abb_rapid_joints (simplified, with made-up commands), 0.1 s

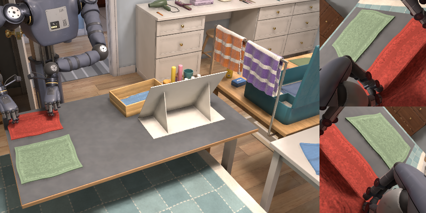R joints 35 96 -91 124 -6 -30 96, 326 -415 47, 0 0 -100, 100 -3 0, 0, tips 16 33 124, 23 48 125, 6 44 124, -10 43 56, -22 42 51. L joints 46 -13 -88 80 15 -71 57, 384 -253 47, 0 0 -100, -79 61 0, 0, tips 15 -36 125, 25 -50 126, 8 -52 126, -10 -43 56, -22 -42 51. Torso joints 762. Base. Camera 1757 -911 1004, -58 62 -53, 71 70 3
T_ROB_R: MoveAbsJ [35.5,96.2,-91.2,124.4,-5.8,-29.5,96.3], v10, fine, tool0;
T_ROB_R: g_MoveTo 0.0;
T_ROB_R: Set_thumb [15.9,32.5,123.9];
T_ROB_R: Set_index [23.5,48.0,125.0];
T_ROB_R: Set_middle [6.0,44.4,124.0];
T_ROB_R: Set_ring [-10.0,43.2,55.8];
T_ROB_R: Set_little [-21.7,41.7,51.0];
T_ROB_L: MoveAbsJ [45.9,-12.7,-88.4,79.5,15.1,-71.0,57.2], v10, fine, tool0;
T_ROB_L: g_MoveTo 0.1;
T_ROB_L: Set_thumb [14.5,-35.9,125.2];
T_ROB_L: Set_index [25.0,-50.1,125.7];
T_ROB_L: Set_middle [7.5,-51.7,125.9];
T_ROB_L: Set_ring [-10.0,-42.7,56.1];
T_ROB_L: Set_little [-21.8,-42.0,50.7];
Set_torso [761.8];
Set_base [0.0,0.0,0.0];

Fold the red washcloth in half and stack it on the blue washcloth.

T_ROB_R: MoveAbsJ [35.5,98.8,-88.6,127.1,-0.5,-29.5,91.9], v150, fine, tool0;
T_ROB_R: Set_thumb [18.6,63.3,110.7];
T_ROB_R: Set_index [18.6,33.1,117.8];
T_ROB_R: Set_middle [4.1,32.2,116.7];
T_ROB_R: Set_ring [-10.2,43.5,55.6];
T_ROB_R: Set_little [-21.3,41.7,51.0];
T_ROB_L: MoveAbsJ [47.2,-12.5,-86.9,82.1,16.5,-73.7,56.4], v150, fine, tool0;
T_ROB_L: g_MoveTo 0.0;
T_ROB_L: Set_thumb [19.1,-71.5,108.5];
T_ROB_L: Set_index [18.2,-32.4,117.3];
T_ROB_L: Set_middle [4.2,-36.0,116.1];
T_ROB_L: Set_ring [-10.1,-43.0,55.9];
T_ROB_L: Set_little [-21.2,-41.4,51.2];
